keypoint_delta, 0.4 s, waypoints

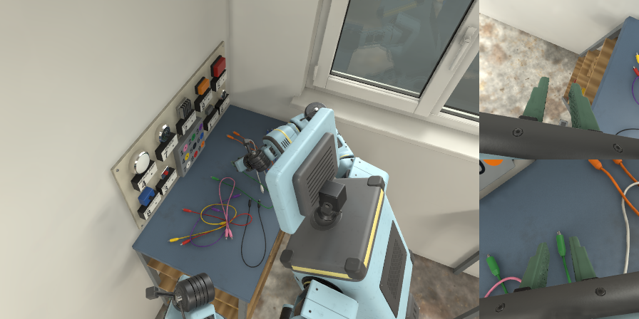R 4 1228 977, -44 71 55, 78 1 62, 28. L -177 986 269, -41 91 9, 25 1 97, 28. Base. Camera 1279, 1 78 63, 100 -1 0

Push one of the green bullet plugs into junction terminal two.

R490536511499498502499498502 L500500500 B500500500
